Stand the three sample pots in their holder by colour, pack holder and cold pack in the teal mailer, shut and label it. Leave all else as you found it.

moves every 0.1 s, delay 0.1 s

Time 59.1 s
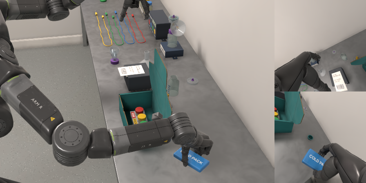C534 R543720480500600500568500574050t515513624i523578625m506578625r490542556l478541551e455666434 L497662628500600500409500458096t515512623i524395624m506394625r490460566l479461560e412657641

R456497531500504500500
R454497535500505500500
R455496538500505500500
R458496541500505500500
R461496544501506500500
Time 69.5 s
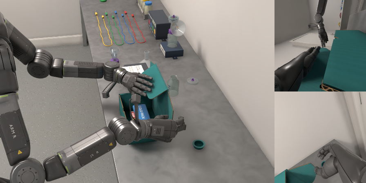C534 R531705510536537586592500462032t515523624i524570625m506570625r490540566l479539560e423702442 L514720566588539474498559581030t556396574i527356595m504347602r483356598l460378585e396705603

L482481505497500516500i499500500e488496539
L474474507495500522500i499500500e488490550
L471469511494500525500m501503504e491483553
L472469515494500525500i500501502e496476548
L477468525493499526500m500501502e500472543
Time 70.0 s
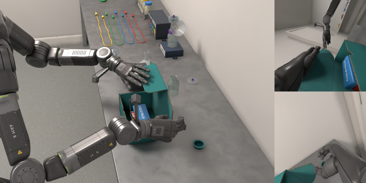C534 R531705510536537586592500462032t515523624i524570625m506570625r490540566l479539560e423702442 L503710569572563471479560577029t556396574i526355595m506349605r483356598l460378585e391699626

L483469535492498526500e501471537
L491475537487494523500i501501501m499498497e499480526
L499484532482489518500m498497496
L503494527479486515500
L505497525479484513500
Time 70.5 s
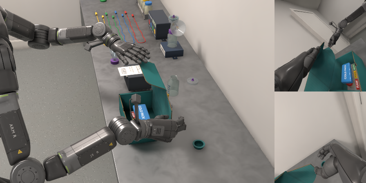C534 R531705510536537586592500462032t515523624i524570625m506570625r490540566l479539560e423702442 L497699584548579461449561560029t556396574i527357597m505348603r483356598l460378585e389691638

L506499525479483512500
L507500525479482512500
L506502526479482512500
L506502526479483511500
L506503525479483511500
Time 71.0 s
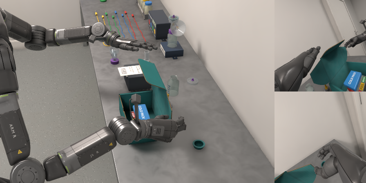C534 R531705510536537586592500462032t515523624i524570625m506570625r490540566l479539560e423702442 L500699596545571447423562517029t556396574i527357597m504347602r483356598l460378585e385693638

L506503525479483511500
L506504525479483511500
L505505525479482511500
L505505525479482511500
L505505524478482510500
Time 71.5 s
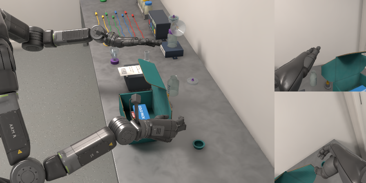C534 R531705510536537586592500462032t515523624i524570625m506570625r490540566l479539560e423702442 L504701608550559437414544473029t556396574i527357597m504347602r483356598l460378585e382695639

L506505523478483510500
L505506522478483510500
L505504521479483509500
L504506519480484508500
L504504515484488505500
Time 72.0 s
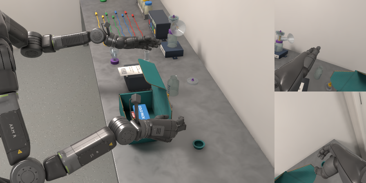C534 R531705510536537586592500462032t515523624i524570625m506570625r490540566l479539560e423702442 L507704620561543434423513437029t556396574i527357597m504347602r482356598l460378585e382701631

L502502510489492503500
L501500506494496502500
L499500503498498501500
hold
hold
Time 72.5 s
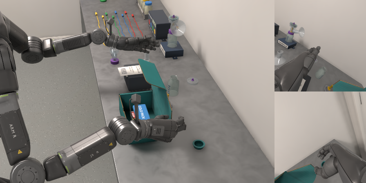C534 R531705510536537586592500462032t515523624i524570625m506570625r490540566l479539560e423702442 L508705623566537435430500429029t556396574i527357597m504347602r482356598l460378585e383703628

hold
hold
hold
L500498499
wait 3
Lt501501500i500501501
Lt515514508i499507508m501504504r500505504
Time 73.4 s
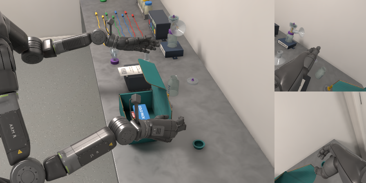C534 R531705510536537586592500462032t515523624i524570625m506570625r490540566l479539560e423702442 L509704623566537435430500429029t556396574i527357597m504347602r483356598l460378585e383703627

Lt523541526i498516516m501515513r501533520l501512511
Lt508570542i497531524m502531520r505582512l509555517
Lt468590544i498531520m502535518r507596473l517579492
Lt441581527m501532511r506568453l516567465
Lt452547510m500518504r503525456l515530459
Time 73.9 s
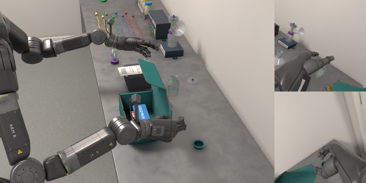C534 R531705510536537586592500462032t515523624i524570625m506570625r490540566l479539560e423702442 L509704623566537435430500429076t558475622i524389622m506380623r488450598l467449594e383703627

Lt476525498
Lt488509497r500500493l501500493
L499499498t493497499i500508501m500505500r500500497l500500497
L500500494t495489500i500513501m500511500
L501500489t498485501i500514501m500512500
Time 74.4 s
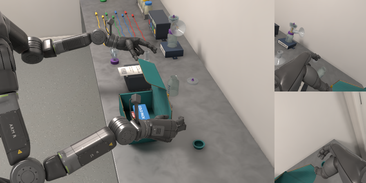C534 R531705510536537586592500462032t515523624i524570625m506570625r490540566l479539560e423702442 L509704622566537435430500429095t516507624i524399625m506395625r490460567l479461560e383703627

L502499486t499486500i500512500m500512500
L503498485500501500500t500487500i500512500m500512500
L503499485t500487500i500512500m500512500
L503499485t500487500i500512500m500512500
L502500484t500489500i500512500m500512500
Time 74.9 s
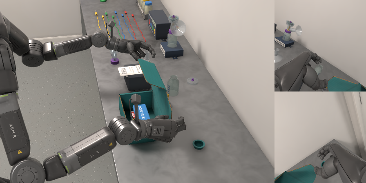C534 R531705510536537586592500462032t515523624i524570625m506570625r490540566l479539560e423702442 L510705615566538435429500429054t515486624i524419625m506415625r490460566l479461560e385705622

R498499503t500501500m500499500 L502499485t500491500i500511500m500512500e503502494
R496499509t500506499i500498500m500497499r500500499l500500499 L502499485t500498500i500505500m500511500e502499500
R494498515500501500500t500501500i500501500m500499500 L502499486500501500500t500498500i500504500m500505500e503498501
R493497520t500505499i500498500m500498499 L502499486t500501500i500501500m500501500e503499498
R493498520500502500500t500499500i500499500m500500501 L502499486t500496499i499504499m500501499r500500499l500500499e503500497
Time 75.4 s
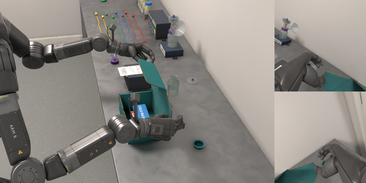C534 R530705514536537585592500461028t515526624i524570625m506568625r490540566l478539559e422706447 L512705607565538434429500430032t515477624i524431626m506430625r490460566l479461560e386705620

R495498517t500504500i500496500m500496500r500500501 L502499486t500498500i500504500m500505500r500500499
R496499512i500496500 L501499488t500496500i500505500r500500501
R497499509i500496500m500495500 L501499490t500497500m500504500r500500501
R498499506t500503500i500496500m500495500 L500499493t500496500i500505500m500505500l501500501
R498499503499501500500t500503500i500496500m500495500 L499499497500499500500t500496500i500505500m500505500
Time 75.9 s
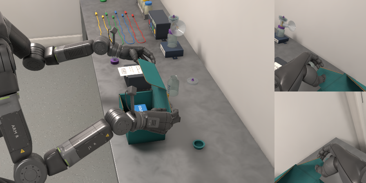C534 R528705520537537585591500460020t515530624i524565625m506564625r490540566l478539559e421709453 L513705601565538434429500430023t515473624i524436625m506435625r490460566l478461559e388706617

R497499502t500503500i500496500m500495500 L498499500500498500500i500505500m500505500
R497499501500502499500t500503500i500495500m500495500 L497499501500498500500t500496500i500505500m500505500e498501499
R497498500t500503500i500495500m500500499 Lt500496500i500505500m500505500e498500502
R498498500500501500500t500503500i500495500m500501499 L498499500500499500500t500496500i500505500m500505500
Rt500504500i500495500 L499499500t500496500i500506500m500505500
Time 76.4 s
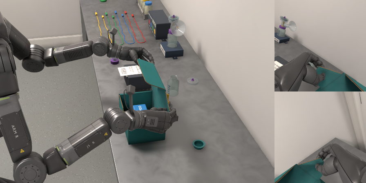C534 R527705521540537584591500458009t515534624i524558625m506559625r490540566l478539559e419711455 L513705600566538435430500428009t515468624i524444626m506443625r490460566l479461560e387706616

Rt500504500i500495500 Lt500496500i500505500m500505500
Rt500504500i500495500 Lt500496500m500501499
R499499501t500504500i500500499 Lt500494498i499503498m500503498r500500499l500500499
Rt500503499i499497499m500499500r500500499 Lt501487496i498507497m500505497r500500497l500500497
Rt501509496i498494497m500496498r500500498l501500499 Lt502482493i497509496m500508496
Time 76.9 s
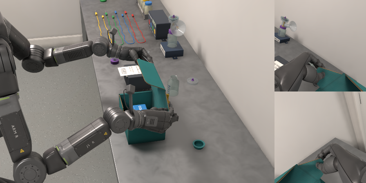C534 R527705521539538584590500457004t515538625i524555626m506560625r490540566l478539559e420711455 L513705600567538436431500428003t515465624i524449625m506445625r490460566l479461559e387706616

Rt502515494i498490497m499493497r500500497l501500497 Li498507497m499508496r500500497l501500497
Rt502516493i498490496m499493497r500500497 Lt502482493i498508497m499509496r500500497l501499497e499497508
Rt501511496i498493497m500496498r500500497 Lt502483494r500500497e499491521
Rt501510496m500497499r500500497l500500498 Lr500500497l500500498e500486530
Ri498494498r500500497l500500498 Lr500500497l500500498e501482533
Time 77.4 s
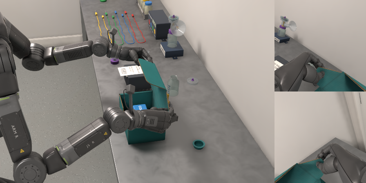C534 R527705521539538584591500458000t515540623i523553625m506558624r490540562l479539556e420711455 L513705600567538436431500428000t515464624i524450625m506447625r490460561l479460555e387703623

Rt501510497r500500497l500501498 Le502480531
Li497507497r500499497l500499498e503478529
Ri499493497r500501497l500501498 Le504478526
Le505477524
Le506477522
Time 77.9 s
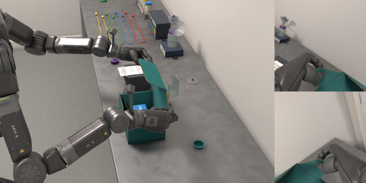C534 R527705521539538584591500457001t515540624i523553625m506558624r490540558l479541553e420711455 L513705600567538436431500428000t515464624i523450625m506447625r490459557l479460552e389693636

R499499500500501500500r500501498l500501498 Lt502482493r499499499l500499499e506478518
R497499501500503500500 L497499500500497500500e502491508
R494500501500506500500 L495499499500494500500e497506496
R490500502500511499500r499502499 L491500496500489500500i499506497r500498499e492520485
R487500502500515500500t501511496 L489499495500484499500e491526477
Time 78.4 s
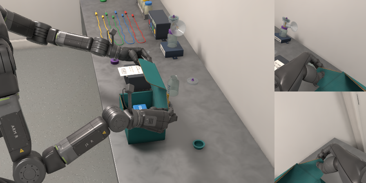C534 R526705521544538582588500453001t515540624i524553625m506558624r490541556l478542551e415714462 L512705600570538439434500425000t515464624i523450625m506447625r490458557l478459551e389691639

R485500504500519500500t502513495i498492497m500495498e471516551 L487499493500481499500
R484500505500520500500t502514494i498491496m500494497e474512546 L487499491499480499500
R484500507500521500500t502515494m500493497e475508545 L488499489499480500500
R485499507500520500500i498490496e478504545 L488499487500480500500
R486498508500517499500m499493497e482501538 L490498487500482500500
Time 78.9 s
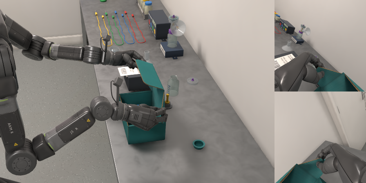C534 R520705522568538563568500427000t515541623i524553625m507559624r490543556l478542551e403719485 L506705597586538464462500408000t515463623i524450625m506446626r490457556l478459551e387703624

R486499509500514499500e486500527 L490498486500485499500
R484499514500510499500e489500516 L490498481500490499500
R482499519500506500500e491499508 L489498476500495500500
R483498522e496499501 L491498472500498500500t503485495m499510495
R486498522e501500497 L495498473
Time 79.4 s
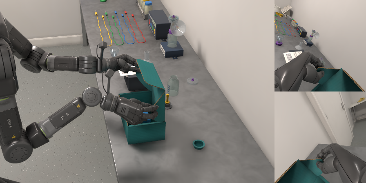C534 R513705527579538549553500415000t516541623i525553625m506556623r490543556l478542551e397719492 L501705590591537482480500402000t515462623i524449625m506448625r490457556l478459551e388707612

R490500521m500498499e506501492 L498500475500501500500t502484494i497508497m499506496
R492502519500498500500e508501488 L499502478500503500500m500504497
R490506513500497500500m500501501e506501482 L495505483
R486510507i496489496m500498500e501501477 L490511486
R485514503500498500500e499500474 L487515489
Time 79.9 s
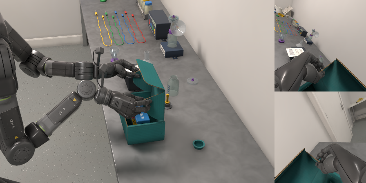C534 R507706534578537550554500416000t518539624i525555626m506554623r490543556l478542551e399720486 L499706581591536482481501402000t517463624i524447626m506448624r490457556l478459551e387709607

R485517501e499499473 L487517491499503501500
R487519500e501498473 L488519494
R489520499e502497474 L490521495
R491521498t499515494m500497498e504496474 L491522497500502502500
R493522498e506496477 L493522498
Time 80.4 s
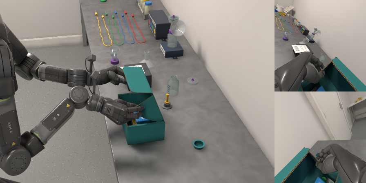C534 R500713533579536550554500416001t516540624i524557626m506554623r490543556l478542551e399719474 L492713580592536482480500402001t516462624i524446626m506447624r490457556l478459551e380712608

R495521498500499501500e503497483 L495521499t500485494i497514495m499506498
R496518498e498498490 L496519500500501501500
R497516499e496499494 L497517500
R499513499499499501500i497486494e497499496 L498514500t500483494i497511496
R500508500e499499498 L500510499
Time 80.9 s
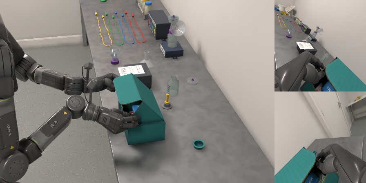C534 R497722531579536550554500416000t515540624i524556626m506554623r490543556l478542551e399718469 L488721580592536482481501402000t516463624i524448626m506449624r490457556l478459551e377713608

Re500499499
Li497511495m500503498
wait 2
Rt502515494i497488496 L501501500t500491497i498506498m500502499
L500500500t500501500i499500500m500500501
L498500500i500499500m500499500
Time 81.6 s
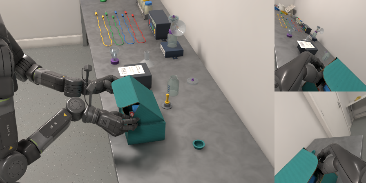C534 R497723531579537550554500416000t515540624i523555626m506554623r490543556l478542551e398718468 L488723580591536482480500402000t515463624i525447626m506449624r490457556l478459551e376713609

L495499500t500502500i500499500m500498500
L488499501t500502500i500498500m500498500
L482498503t500499500i499501500m499500500
L476496509501501501500t500505500i499494499m500493500r500501501l500501501
L474493514502502502500t500511500i500485500m500487500r500500503l501502503
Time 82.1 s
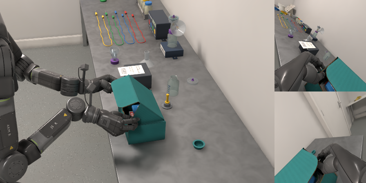C534 R498723531578537550554500416000t515540624i523555626m506554623r490543556l478542551e398718468 L483722581591537481479500402006t516467625i524445626m505447625r490457556l478459551e370714611

L479492513506507505500t500516500i500481500m501482501r500501504l501502505
L487491508509511509500t500518500i500481500m500481501r500503505l500501503e494490530
L494487505513515513500t500518500i499484499m500481501r500502506l500500502e505484534
R500501501500500501500 L496484504515518515500t500518500i500484499m500481500l500500502e511480536
L499480503516520517500t500518500i500483500m500481500r500499503e518476535
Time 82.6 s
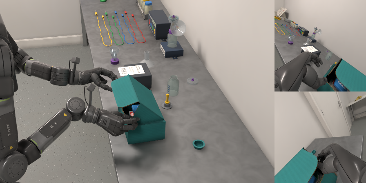C534 R497723531578537550554500416000t515540624i523555626m506554623r490543556l478542551e398718468 L474718585580553473462510408054t515489625i524420626m506420626r490460563l478461556e368708626

L502477500515520517500t500516500i500485500m500484500r500500502e526473531
Rt503515494i498487494 L507473497515520518500t500509500i500490500l500500502e536470526
L512471494514520518500t500502500e543467520
L517470491514521519500
L520470488513521519500l501500501
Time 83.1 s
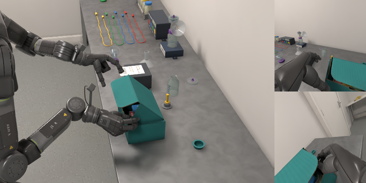C534 R497723531578537550554500416000t515540624i524555626m506553622r490543556l478542551e398718469 L476706583549581468430515430089t515506625i524402626m506402626r490460566l478461558e386693638

L523474483513521519500l501500501
L525479478513520519500
L527487473513520519500
L527496469514520518500
L524507467514519517500
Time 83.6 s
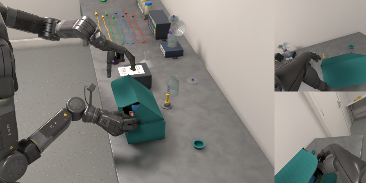C534 R497723531578537550554500416000t516540624i524554626m506553622r490543556l478542551e398718469 L486697573509597478408500462089t515505625i524401626m506402626r490460566l479461559e412675629

L520513467513517515500
L514514475510512511500
L509510484507508507500
R500500501 L504505493
hold
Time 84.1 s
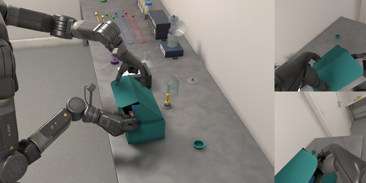C534 R497723531578537550554500416000t516540624i524554625m506553622r490543556l478542551e398718469 L494703561485599497403484483089t515505625i524401626m506402626r490460566l479461559e424668614

hold
hold
hold
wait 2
L500500502
hold
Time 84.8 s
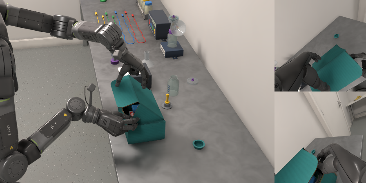C534 R497723531578537550554500416000t516540624i524554625m506553622r490543556l478542551e398718469 L494703561485599497403485483089t515505625i524401626m506402626r490460566l479461559e423668615

hold
hold
L498504502501498499500t500497500i500504500m500504500
L496509503501497498500
L495512503501497496500t500497500i500504500m500504500e495506506
L496510503501497494500t500495500i500504500m500504500
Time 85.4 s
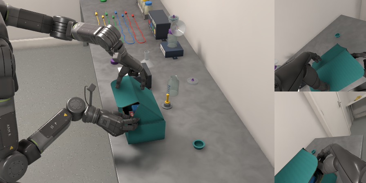C534 R497723531578537550554500416000t516540624i524554625m506553622r490543556l478542551e398718469 L493706562488599498403488479082t515502625i524406626m506405626r490460566l479461559e422670616

L497508502502498490500t500497500m500504500
L499507502503499487500t499495500i500506500m500504500
L500506501504500484500t499491500i500504500m500505500
L500507501504500483500t499503500m500505500
L500506501504500484500i500498500m500505500
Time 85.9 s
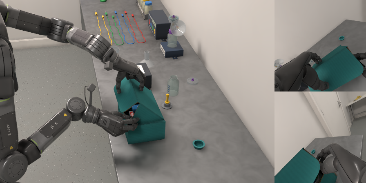C534 R497724531578537550554500416000t516540624i524554625m506553622r490543556l478542551e398718469 L494710562511599503403511478070t516496625i524411626m506412626r490460566l479461559e418675620

Rt501512496i498491497m500499500 L501505501503500485500t500498500i500501500m500501500
R500498500t500504499i499497499m500499500 L501504501502500489500t500491500i500503500m500501499r500500498l500500499
R500497500t500499500i500501500m500501500 L501503501501500492500r500500497l500500498
R498497499t500499500i500501500 L501501501m500501499l500500497
R495497498t501499500i500502500m500503500 Lt501493500i500502500m500502500r500499498
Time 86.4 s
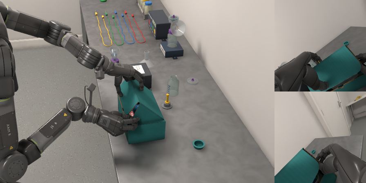C534 R497723531578537550554500416003t515537624i524556626m506554622r490543556l478542551e398718468 L494711563528596506407528478068t514497625i524414626m506414625r490460563l479461557e415679621

R489497495t501498500i500502500m500503500 Lt501493500i500502500m500502500r500499498l500499498
R490497495t501495500i500507500m500506501r500499501l500499501 Lt501493500i500502500m500502500
Rt500494500m500506502r500499502 Lt500493500i500503500m500503500
Rt499495499r500498506l501498505 Lt500493500i500504500m500504500
Rt499498500r500499504l501499503
